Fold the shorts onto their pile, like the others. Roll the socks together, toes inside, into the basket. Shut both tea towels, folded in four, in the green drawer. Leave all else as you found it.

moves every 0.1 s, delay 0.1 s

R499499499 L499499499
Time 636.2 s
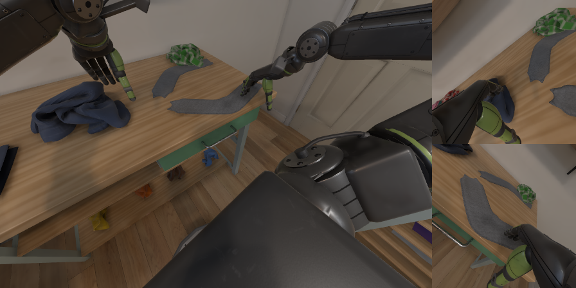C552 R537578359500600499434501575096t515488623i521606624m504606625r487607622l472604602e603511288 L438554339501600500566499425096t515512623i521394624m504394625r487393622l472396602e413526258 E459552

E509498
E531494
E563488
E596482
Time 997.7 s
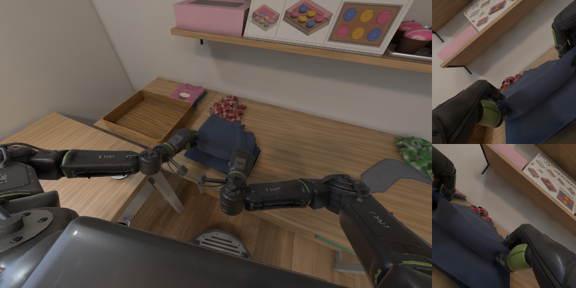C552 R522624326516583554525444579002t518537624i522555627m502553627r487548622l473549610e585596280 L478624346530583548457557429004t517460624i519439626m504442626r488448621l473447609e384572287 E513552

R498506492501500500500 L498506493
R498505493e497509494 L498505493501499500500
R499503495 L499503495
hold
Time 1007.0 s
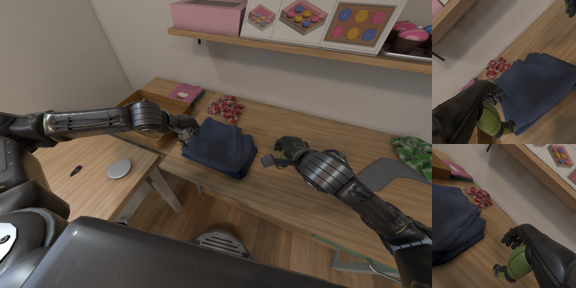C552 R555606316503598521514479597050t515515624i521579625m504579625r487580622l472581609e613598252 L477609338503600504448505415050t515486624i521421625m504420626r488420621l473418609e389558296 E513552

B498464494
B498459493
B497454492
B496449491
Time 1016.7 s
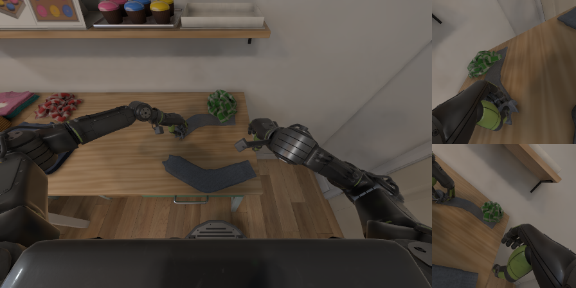C554 R534605326498598521493479598050t515515624i521579625m504579625r487580622l472581609e604598276 L457638361502600501419502441003t517456618i521438623m504437623r488434622l473432609e392569290 E500554

L499503499t501487495i500515496m501507499r500504500l500505500
Lt501486494r500504500
Lt501484493i500516495m500507498r500504500l500503500
Lt501483492i499517494m500508497r500503500l500503500
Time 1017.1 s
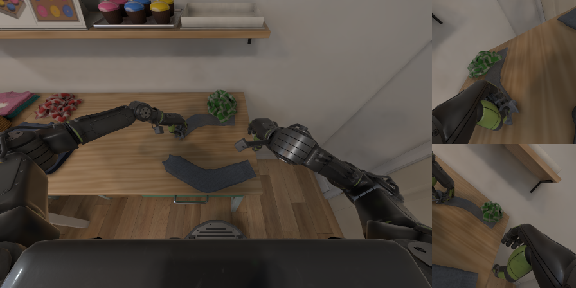C554 R534605326498598521493479597050t515515624i521579625m504579625r487580622l472581609e604598277 L457638361502600502419503441002t518456619i521439624m505440624r488440622l473439609e392569290 E500554

Lr500502500
Lt501482492m500508497r500502500l500502500
L499503498i499518494l500502500
Lt501481491m500509497r500502500
Li499519493l500502500
Lt501480491m501509497r500502500
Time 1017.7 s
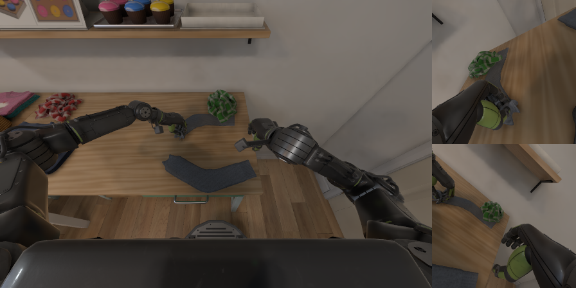C554 R534605326498598521493479598050t515515624i521579625m504579625r487580622l472581609e604598277 L457637361502600502419503441001t518457620i522440625m504442625r487446622l473444609e392569290 E500554

Lt501479490i498519492m501509496
L499503497r500502500l500501500
Li498520492m500510496
hold
Lt502479490l500501500
Lt502478489i502521492
Li502521492r500501500
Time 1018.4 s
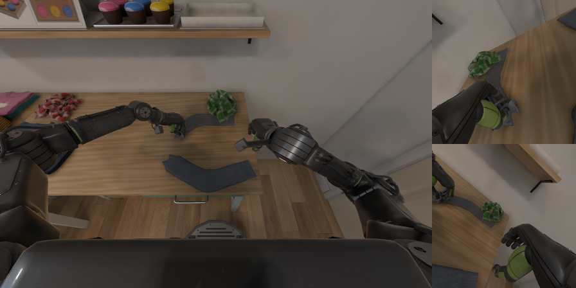C554 R534605326498598521493479598050t515515624i521579625m504579625r487580622l472581609e604598277 L457637361502600502419503441000t516457621i518440625m503443625r487447622l473445609e392569290 E500554

Lm502510496l500501500
Lt501477489
Lr500501499
Li498521491m500510495
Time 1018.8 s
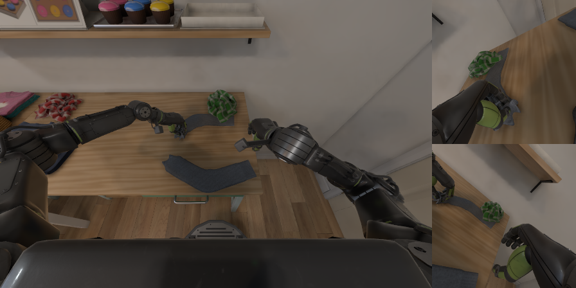C554 R534605326498598521493479598050t515515624i521579625m504579625r487580622l472581609e604598277 L457637361502600502419503441000t519457621i522440626m505443626r487448622l473446609e392569290 E500554

Li498522491m500511495r500501500l500501500
hold
Lt500476488
Li493521492r500501500
